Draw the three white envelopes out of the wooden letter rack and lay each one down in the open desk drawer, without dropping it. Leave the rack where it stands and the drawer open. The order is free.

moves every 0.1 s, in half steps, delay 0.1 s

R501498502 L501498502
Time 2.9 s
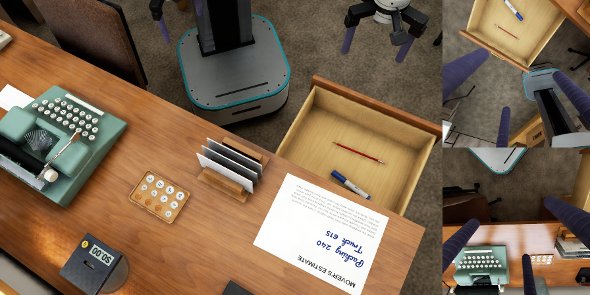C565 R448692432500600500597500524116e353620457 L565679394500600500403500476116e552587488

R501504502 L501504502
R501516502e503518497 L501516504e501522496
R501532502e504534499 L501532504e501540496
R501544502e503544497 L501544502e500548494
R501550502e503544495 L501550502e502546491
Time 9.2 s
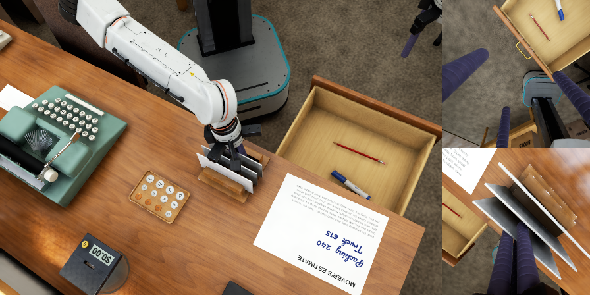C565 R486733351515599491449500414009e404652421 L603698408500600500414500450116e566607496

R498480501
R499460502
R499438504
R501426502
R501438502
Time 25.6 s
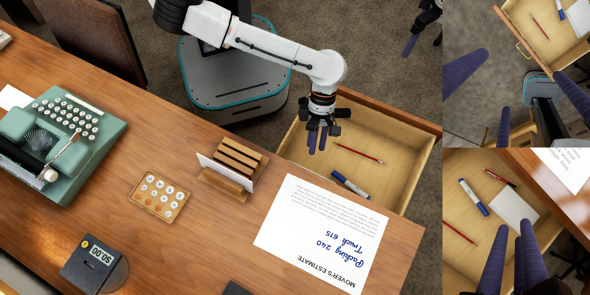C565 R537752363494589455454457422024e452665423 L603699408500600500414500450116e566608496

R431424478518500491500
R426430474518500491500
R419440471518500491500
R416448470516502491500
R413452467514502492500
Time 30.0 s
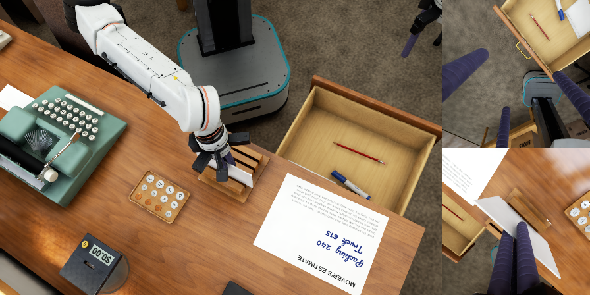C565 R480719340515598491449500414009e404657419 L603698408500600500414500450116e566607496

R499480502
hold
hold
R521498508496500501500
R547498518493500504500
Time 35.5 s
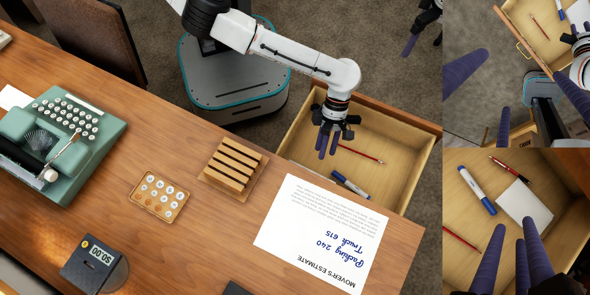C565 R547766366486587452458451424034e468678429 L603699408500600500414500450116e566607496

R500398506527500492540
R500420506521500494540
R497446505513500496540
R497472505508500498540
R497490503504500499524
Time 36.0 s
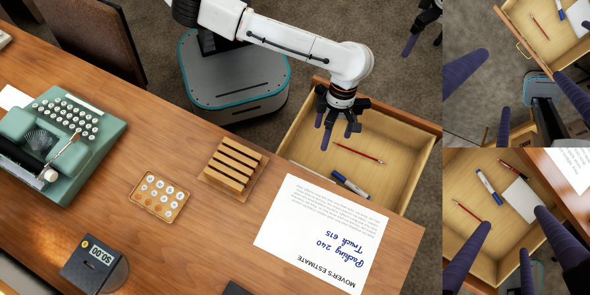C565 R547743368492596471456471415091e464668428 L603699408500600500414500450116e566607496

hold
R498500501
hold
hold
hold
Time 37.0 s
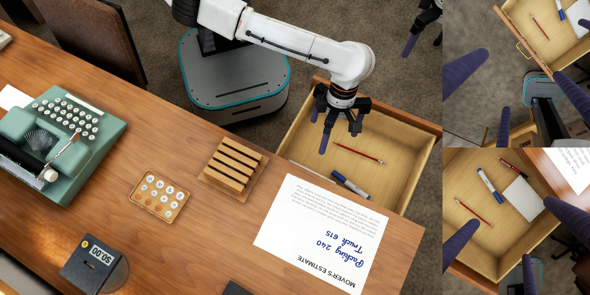C565 R547742368492596473455473415115e464668428 L603699408500600500414500450116e566607496

R496498501
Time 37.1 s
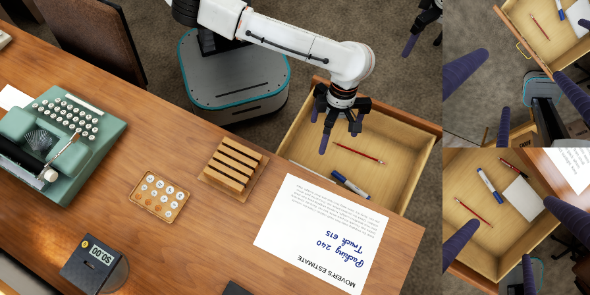C565 R547742368492596473455473415115e464668428 L603699408500600500414500450116e566607496

hold
hold
hold
hold
hold
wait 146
done
